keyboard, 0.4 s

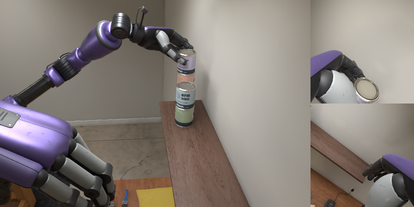R -205 402 306, 0 100 0, 100 0 7, 168, tips 26 -19 216, 37 182 218, 7 183 219, -22 184 213, -49 181 180. L 147 408 1076, 74 57 -36, -44 0 -90, 82, tips 26 -27 218, 37 -135 219, 7 -135 220, -22 -128 212, -49 -132 191. Camera 684, 0 53 85, 100 0 0

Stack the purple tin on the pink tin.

L> z25 thumb 0 10 0 index 0 -12 0 middle 0 -12 0 ring 0 -19 0 little 1 -15 0
